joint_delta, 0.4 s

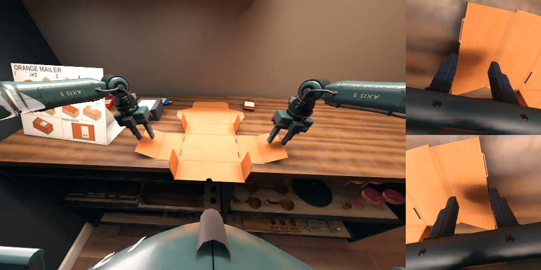R joints 109 47 -120 88 -69 69 33, 513 -264 951, 1 15 -99, 0 -99 -15, 45. L joints 102 49 -110 88 -74 74 35, 513 255 952, 1 -17 -99, 0 -99 17, 46. Torso joints 394. Base. Head 3 42. Camera 112 4 1328, 74 4 -67, 5 -100 0

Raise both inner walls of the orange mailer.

R500507550499569502485498 L500502548497572499489498 B500500500 E500499
